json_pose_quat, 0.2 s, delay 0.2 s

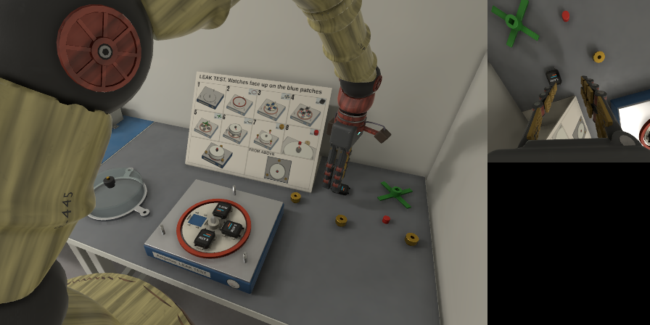R 709 -97 858, -1 1 -100, -100 6 1, 54. Base. Camera 66 -241 1393, 65 45 -61, 56 -83 -3
{"arm": {"position": [0.709, -0.097, 0.858], "rotation": [0.003, 0.685, -0.729, -0.007], "gripper": 0.054}, "base": [0.000, 0.000, 0.000]}

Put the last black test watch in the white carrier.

{"arm": {"position": [0.749, -0.106, 0.836], "rotation": [0.000, 0.744, -0.668, -0.003]}}
